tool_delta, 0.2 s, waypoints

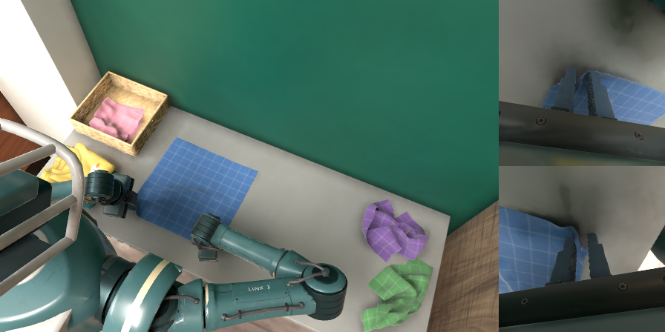R -55 1106 356, 0 99 15, -3 15 -99, 16. L -289 1105 476, 14 97 20, 15 -22 96, 16. Base. Camera 1911, 4 88 48, 100 -5 0

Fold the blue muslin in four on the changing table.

R494516498496498500502 L504478494500499509499 B500500500
